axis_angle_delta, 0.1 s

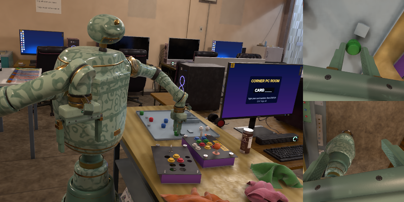R 274 -436 1111, 0 1 -100, -40 -92 -1, 110. L 333 391 878, 0 0 -100, 75 -66 0, 32. Base. Camera 742 -1028 1463, -37 89 -27, 91 40 7

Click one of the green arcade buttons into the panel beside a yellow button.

right position: 0.0 0.0 0.0
left position: 0.0 0.0 0.1; gripper: 0.0
base: 0.0 0.0 0.0
